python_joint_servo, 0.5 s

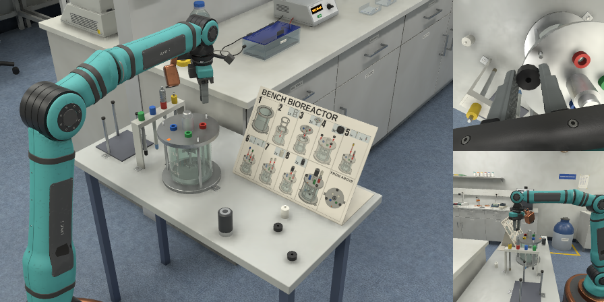R joints -23 9 84 1 87 -138, 696 270 252, 0 1 -100, -33 -94 -1, 26. Camera -20 -1125 1072, 41 73 -55, 86 -51 -3
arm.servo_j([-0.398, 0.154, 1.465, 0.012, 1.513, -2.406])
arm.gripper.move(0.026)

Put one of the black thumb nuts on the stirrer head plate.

arm.servo_j([-0.378, 0.138, 1.542, 0.005, 1.458, -2.865])
arm.gripper.move(0.000)
